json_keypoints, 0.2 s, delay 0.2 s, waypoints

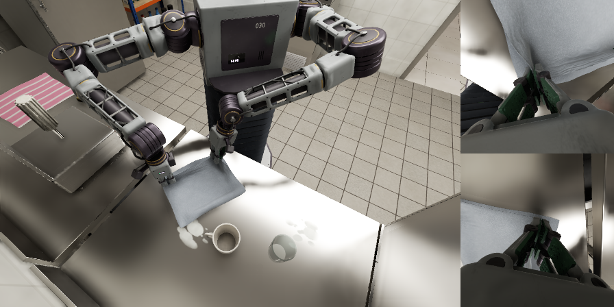R 462 -392 35, 1 0 -100, -98 -18 -1, 2. L 401 -199 33, 5 -26 -96, 34 -90 26, 2. Camera 847 -264 705, -55 15 -82, 24 97 2
{"right": {"points": [460.9, -391.8, 155.4, 472.7, -390.1, 35.5, 451.2, -394.2, 35.4]}, "left": {"points": [395.0, -167.9, 149.2, 405.1, -208.7, 36.2, 397.6, -188.9, 30.6]}}

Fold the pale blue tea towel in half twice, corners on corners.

{"right": {"points": [451.2, -394.3, 155.9, 484.5, -388.7, 36.2, 420.0, -400.8, 35.7]}, "left": {"points": [391.8, -157.8, 148.7, 408.4, -218.5, 41.5, 386.1, -159.9, 24.6]}}
